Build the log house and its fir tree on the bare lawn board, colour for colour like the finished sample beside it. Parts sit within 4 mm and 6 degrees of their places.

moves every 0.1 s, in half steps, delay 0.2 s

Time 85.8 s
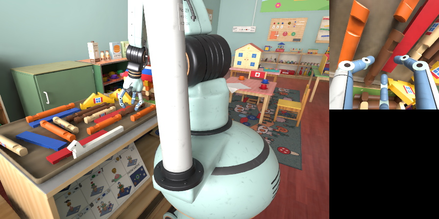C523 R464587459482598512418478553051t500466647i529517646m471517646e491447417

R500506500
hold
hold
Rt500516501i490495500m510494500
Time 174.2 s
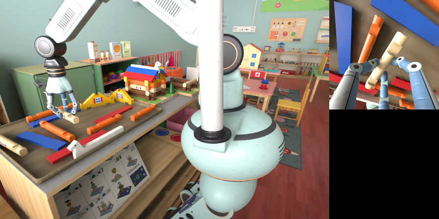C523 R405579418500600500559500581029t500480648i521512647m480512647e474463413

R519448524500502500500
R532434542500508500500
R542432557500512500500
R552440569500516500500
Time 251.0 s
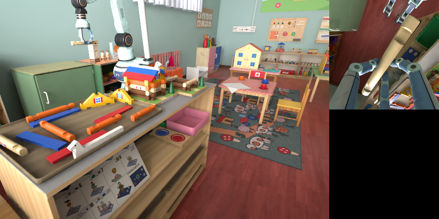C523 R359523604500600500584500446025t500480649i518512646m483512645e403431674

hold
B498500500
B492500500
B484500500
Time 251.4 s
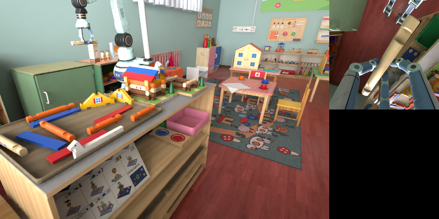C523 R359523604500600500584500446025t500480649i518512646m483512645e403431674

B475501499
B467501499
B460501499
B453501499
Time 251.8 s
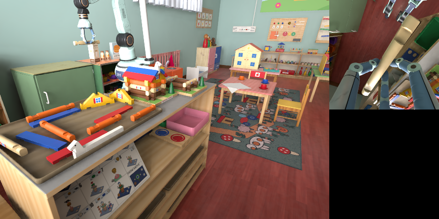C523 R363523611500600500584500446025t500480649i518512646m483512645e408431683

B447501499
B441501499
B437501499
B434501499
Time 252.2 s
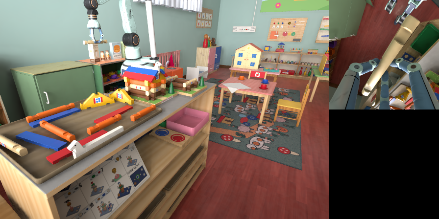C523 R375523629500600500584500446025t500480649i518512646m483512645e421431702

B431501499
B431501499
B431501498
B433501498
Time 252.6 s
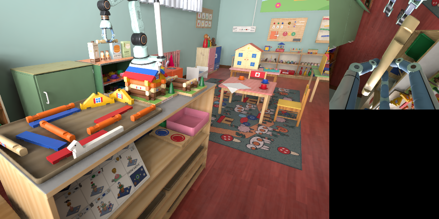C523 R391522654500600500584500446025t500480649i518512646m483512645e438431727

B436501499
B440501499
B443501499
B448501499
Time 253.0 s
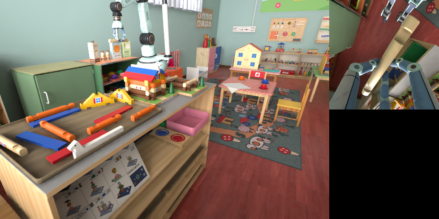C523 R409522682500600500584500445025t500480649i518512646m483512645e454431751

B455501499
B462501499
B471501499
B479500500
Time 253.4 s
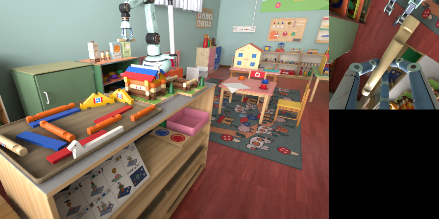C523 R419522698500600499584500445025t500480649i518512646m483512645e465431768

B487500500
hold
B501502504
B503504510
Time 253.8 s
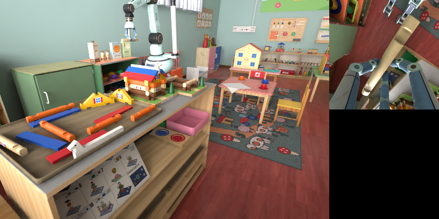C523 R424522704500600499584500445025t500480649i518512646m483512645e469431773

B504506517
B505509524
B507511531
B509513536
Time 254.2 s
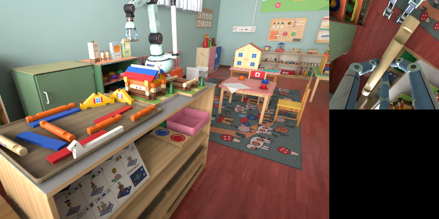C523 R428522699500600500586500449025t500480649i518512646m483512645e470431770

B510516543
B511519549
B513521554
B514522558
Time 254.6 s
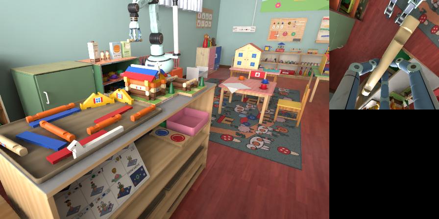C523 R440522688500600500591500459025t500480649i518512646m483512645e475431762

B514523563
B515525569
B516527571
B517528574
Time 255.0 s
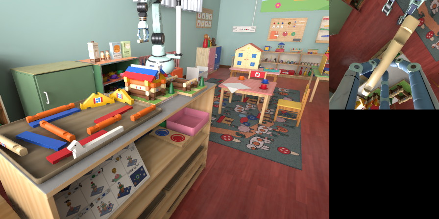C523 R463522673500600500597500477025t500480649i518512646m483512645e484431752

B518529577
B518530579
B518531581
B518531582
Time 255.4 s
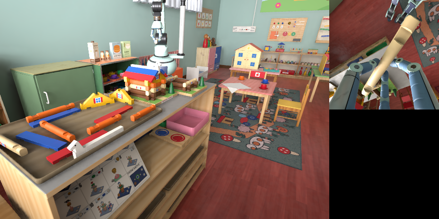C523 R500522659500600500600500503025t500480649i518512646m483512645e498431742

B518532584
B518532583
B519532583
B518530581
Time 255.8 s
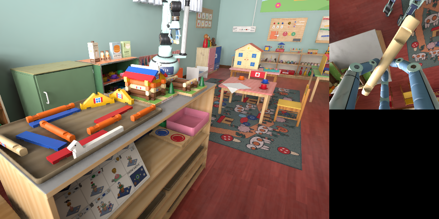C523 R538522656500600500596500528025t500480649i518512646m483512645e515431736

B518530581
B518530578
B517529575
B516527572
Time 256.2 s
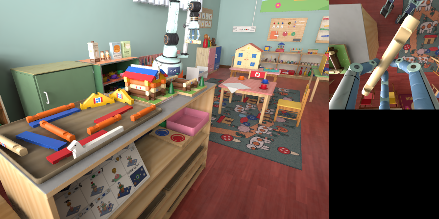C523 R570522661500600500588500548025t500480649i518512646m483512645e532431733

B515525567
B515524565
B514522559
B513520554
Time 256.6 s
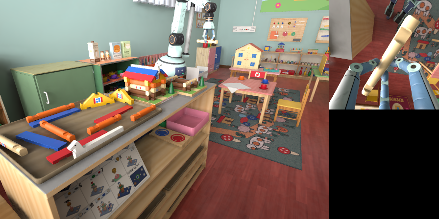C523 R600522673500600500575500566025t500480649i518511646m483512645e547431735

B511519549
B510516544
B509514537
B508511531
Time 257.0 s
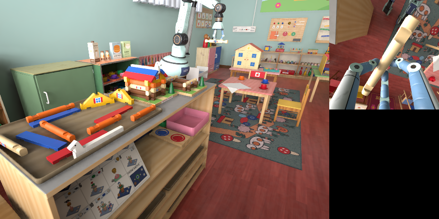C523 R621522685500600500563500577025t500480649i518511646m483512645e558431738

B506509525
B504507519
B503504511
B501502505
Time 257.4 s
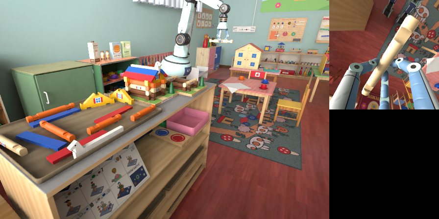C523 R631522694500600500556500583025t500480649i518511646m483512645e563431740

hold
hold
hold
hold
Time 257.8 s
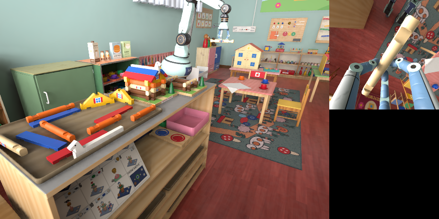C523 R633522696500600500555500584025t500480649i518511646m483512645e563431741

hold
B504500500
B511500500
B519500500
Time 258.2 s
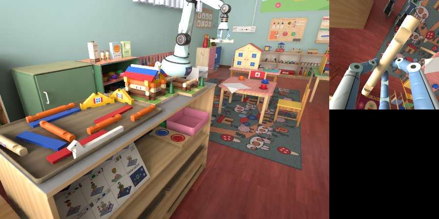C523 R633522695501600500555500584025t500480649i518511646m483512645e564431740

B528499500
B536499500
B542499501
B549499501
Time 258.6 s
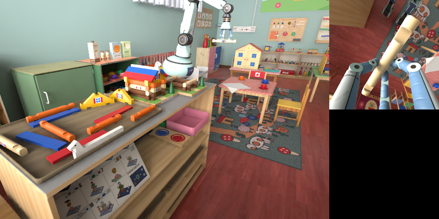C523 R642522689501600500555500584025t500480649i518511646m483512645e573431734

B555499500
B560499500
B563499500
B565499501
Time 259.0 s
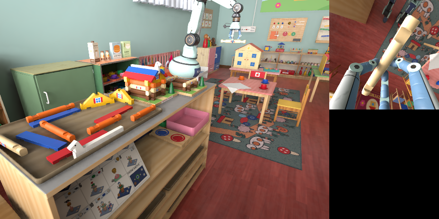C523 R659522677501600500555500584025t500480649i518511646m483512645e593431721

B568499501
B570499500
B570499500
B569499500
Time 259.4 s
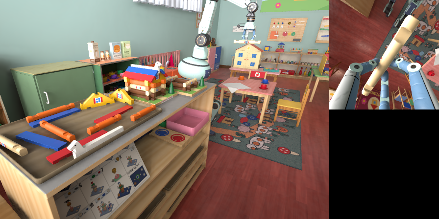C523 R684522661501600500555500584025t500480649i518511646m483512645e618431704

B566499501
B564498501
B559498500
B555499500
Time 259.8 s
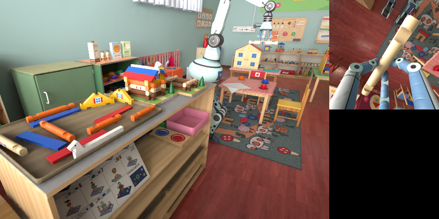C523 R709522644500600500555500584025t500480649i518511646m483512645e642431687

B548500500
B542500500
B536499500
B528499501
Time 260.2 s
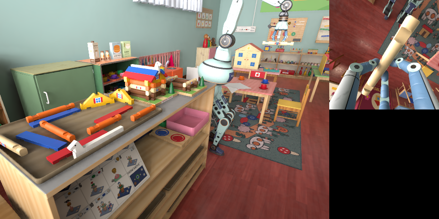C523 R728523631500600500555500584025t500480649i518511646m483512645e660431675

B520499501
B511500500
B504500499
B503500495
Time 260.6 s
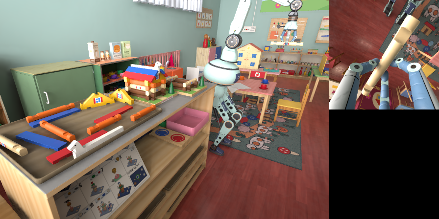C523 R738523625500600500554500584025t500480649i518511646m483512645e668431670

B507500489
B512500482
B517500476
B522499469
